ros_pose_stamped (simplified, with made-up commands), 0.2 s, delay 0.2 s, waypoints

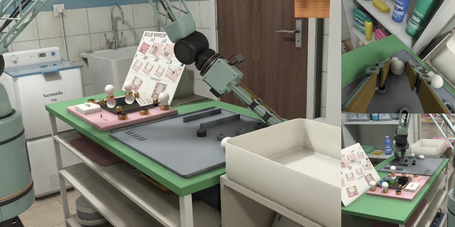R 725 -682 42, 38 -67 -64, -76 -62 19, 46. Base. Camera -170 -1557 430, 50 82 -27, 84 -54 -7
pose: {position: {x: 0.7251, y: -0.6820, z: 0.0419}, orientation: {x: 0.835, y: -0.352, z: 0.336, w: 0.258}}
gripper: {position: 0.0459}
base: {forward: 0.0000, left: 0.0000, turn_left: 0.000}

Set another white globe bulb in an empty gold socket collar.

pose: {position: {x: 0.7251, y: -0.6821, z: 0.0420}, orientation: {x: 0.835, y: -0.352, z: 0.336, w: 0.258}}
gripper: {position: 0.0293}
base: {forward: 0.0001, left: 0.0003, turn_left: 0.000}
